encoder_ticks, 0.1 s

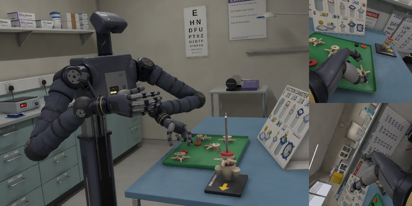R joints 16 41 2 115 -105 33 -101, 578 -237 353, 36 92 17, 93 -35 -9, 96, tips 15 -12 123, 21 106 124, 4 106 125, -13 107 122, -28 104 102. L joints 47 39 -92 135 -12 -95 152, 435 63 80, 51 -55 -66, -73 -68 0, 59, tips 15 -10 125, 23 -84 126, 6 -84 125, -10 -40 66, -21 -39 60. Torso joints 741. Camera 1306 -936 492, -70 69 -17, 71 70 -7
2227,2509,2075,3357,854,2426,899,96,15,-12,123,21,106,124,4,106,125,-13,107,122,-28,104,102,2585,2489,997,3579,1907,972,3774,59,15,-10,125,23,-84,126,6,-84,125,-10,-40,66,-21,-39,60,741

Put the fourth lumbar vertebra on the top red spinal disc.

2227,2509,2075,3357,854,2426,900,96,15,-12,123,21,106,124,4,106,125,-13,107,122,-28,104,102,2566,2504,995,3607,1909,932,3755,60,15,-10,125,23,-83,126,6,-84,125,-10,-41,66,-21,-39,60,741
